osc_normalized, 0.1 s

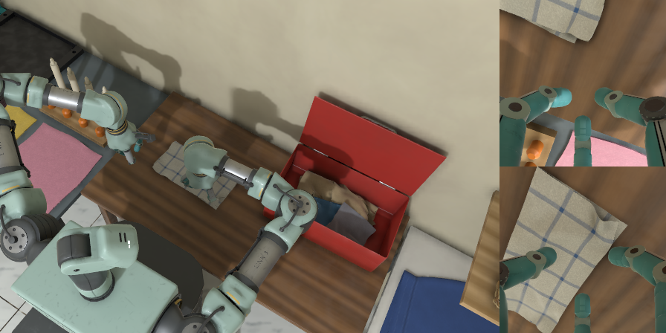R 457 23 63, 17 3 -98, -98 6 -17, 59, tips 0 -38 147, 33 19 147, -33 19 146. L 426 270 74, 11 -6 -99, -65 -76 -3, 27, tips 0 22 146, 19 -11 147, -18 -10 146. Base. Camera -84 -304 1232, 49 18 -85, 49 -87 10

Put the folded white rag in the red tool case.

[0.052, 0.049, -0.013, -0.006, 0.036, 0.001, 0.15, 0.000, 0.000, 0.000, 0.000, 0.000, 0.000, 0.000, 0.000, 0.000, -0.010, 0.036, 0.045, -0.005, -0.012, -0.033, 0.61, 0.000, 0.000, 0.000, 0.000, 0.000, 0.000, 0.000, 0.000, 0.000, 0.000, 0.000, 0.000]
